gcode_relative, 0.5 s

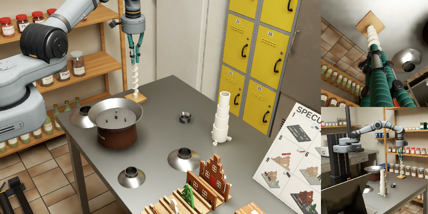R 647 277 1087, 0 0 -100, 0 -100 0, 9. Base. Camera -30 -897 1748, 47 68 -56, 82 -57 1

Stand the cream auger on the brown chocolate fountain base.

G91 G1 X-1.1 Y-0.7 Z21.9 A0.0 B0.0 C0.0 S0.1
